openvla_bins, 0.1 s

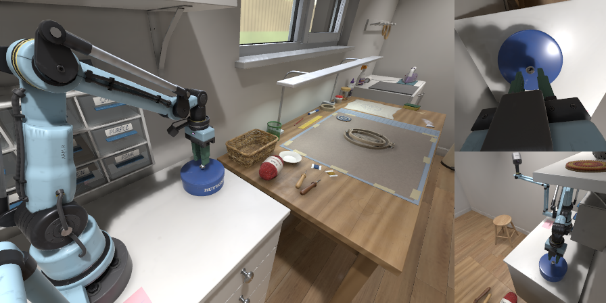R -90 25 686, 0 85 53, 73 36 -58, 31. Camera 489, 0 -85 -53

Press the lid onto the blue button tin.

128 119 123 128 128 128 191
